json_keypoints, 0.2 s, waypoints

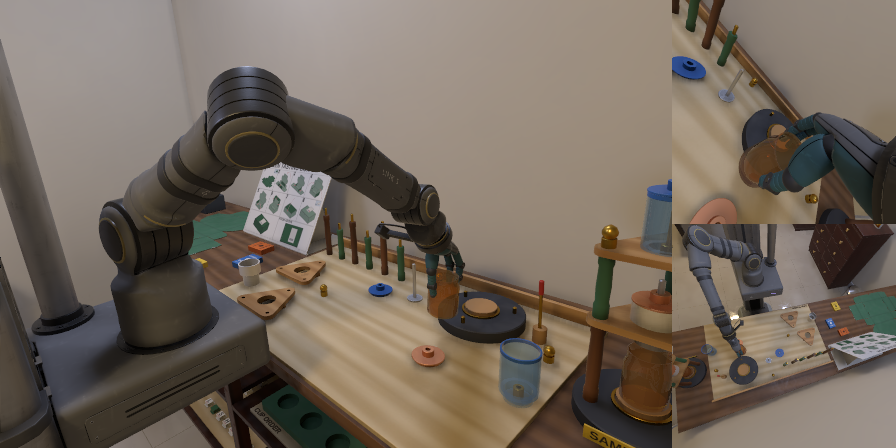R 509 -185 129, -1 1 -100, 100 7 -1, 49, tips 13 9 105, 18 70 105, 3 70 105. Base. Camera -94 -618 492, 60 74 -30, 76 -65 -8
{"arm": {"points": [510.2, -186.0, 249.3, 475.1, -187.1, 129.5, 543.8, -182.5, 129.1], "thumb": [13.3, 8.8, 104.8], "index": [17.8, 70.3, 105.1], "middle": [3.2, 70.3, 105.2]}, "base": [0.0, 0.0, 0.000]}

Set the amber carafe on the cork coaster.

{"arm": {"points": [579.9, -192.7, 248.1, 553.1, -189.6, 128.1, 606.8, -195.9, 128.1], "thumb": [13.6, 22.5, 103.6], "index": [17.5, 62.6, 104.5], "middle": [3.5, 63.4, 104.1]}, "base": [0.1, 0.1, 0.000]}
